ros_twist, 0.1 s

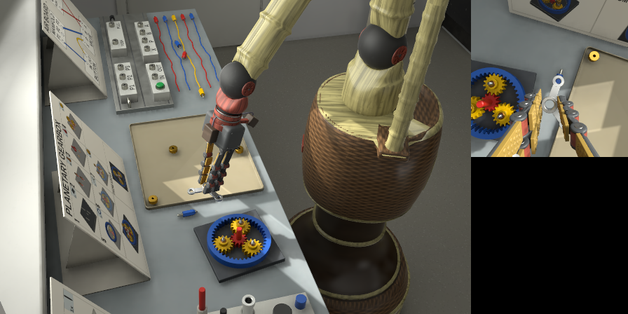R 432 399 116, 20 20 -96, 71 -70 0, 24. Base. Camera 265 1357 1085, 8 -73 -67, -99 -14 4

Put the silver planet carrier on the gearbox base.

twist: {linear: {x: -0.154, y: 0.158, z: -0.002}, angular: {x: -0.05, y: 0.03, z: 0.29}}
gripper: {position: 0.001}
cmd_vel: {linear: {x: 0.000, y: 0.000}, angular: {z: 0.00}}
